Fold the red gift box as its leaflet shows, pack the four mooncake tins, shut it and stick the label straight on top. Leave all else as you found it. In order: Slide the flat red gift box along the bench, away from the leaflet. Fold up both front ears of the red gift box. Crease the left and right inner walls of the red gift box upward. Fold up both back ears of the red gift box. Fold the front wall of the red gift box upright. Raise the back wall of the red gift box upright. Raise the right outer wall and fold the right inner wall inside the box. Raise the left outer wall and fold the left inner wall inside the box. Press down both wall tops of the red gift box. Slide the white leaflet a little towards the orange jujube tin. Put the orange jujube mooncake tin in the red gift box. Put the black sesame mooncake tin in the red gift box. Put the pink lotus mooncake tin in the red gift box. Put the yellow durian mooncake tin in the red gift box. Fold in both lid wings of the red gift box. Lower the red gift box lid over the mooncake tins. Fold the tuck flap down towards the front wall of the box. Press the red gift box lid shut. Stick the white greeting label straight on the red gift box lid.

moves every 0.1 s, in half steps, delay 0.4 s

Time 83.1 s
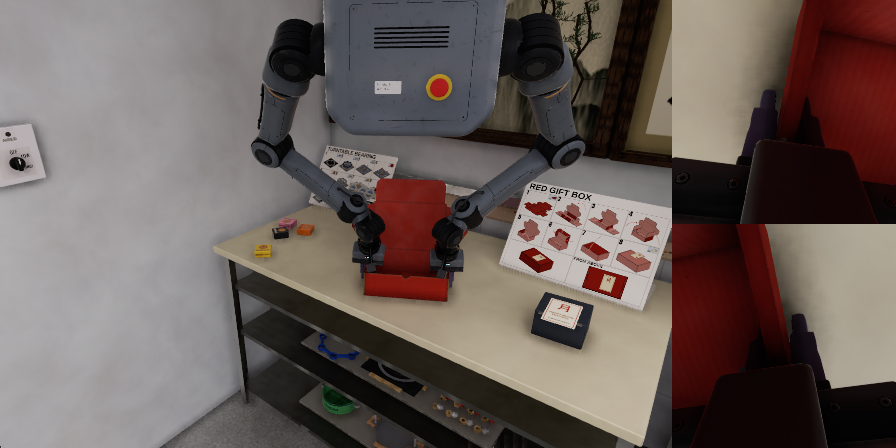C523 R582683552511594532598495480016e642570533 L522682565501594535599505484016e454574561

hold
L500504500504498502500
L498508502
L498514502504498504500
L498518502
L498522502
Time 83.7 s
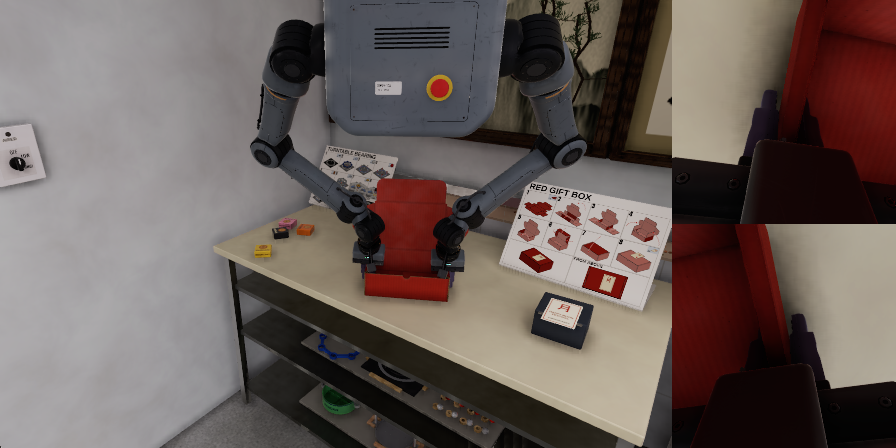C523 R582683552511594532598496480015e643570533 L522681564502593536599505483015e453574561

L498524500
L498528500
hold
L496528500
hold
